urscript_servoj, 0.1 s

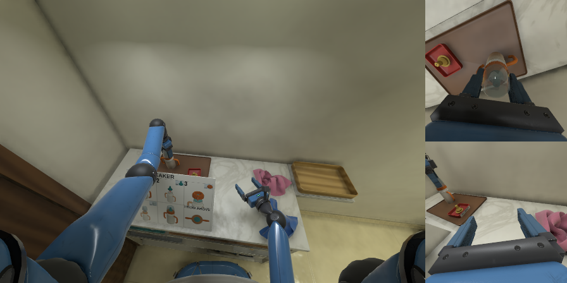R joints 11 -21 109 64 -37 111, 496 -173 132, 88 38 -29, 39 -92 0, 90. L joints 6 51 40 0 -91 -45, 699 282 138, 0 0 -100, 63 78 0, 54. Torso joints 791. Base. Camera 111 0 858, 69 0 -72, 0 -100 0
servoj([0.1895, -0.3593, 1.9028, 1.1104, -0.6428, 1.9372]) # right
rq_move(11) # right
servoj([0.1076, 0.8889, 0.6921, 0.0032, -1.5801, -0.7890]) # left
rq_move(110) # left
set_torso([0.791])
set_base([0.000, 0.000, 0.0000])

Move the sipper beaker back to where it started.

servoj([0.1076, 0.8896, 0.6897, 0.0032, -1.5781, -0.7891]) # left
rq_move(42) # left
set_base([0.000, 0.000, -0.0006])
